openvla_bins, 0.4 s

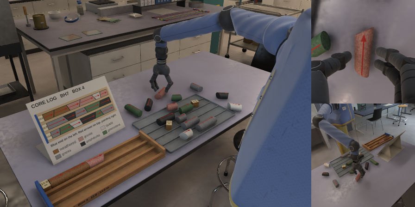R 38 -98 1740, 1 86 51, -89 -22 40, 48, tips 0 -36 177, 15 35 178, -15 35 178. Base. Camera 857, 0 -86 -51

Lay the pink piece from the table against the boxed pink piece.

127 142 137 129 127 129 82 128 128 128 128 128 128 128 128 128 128 128 128
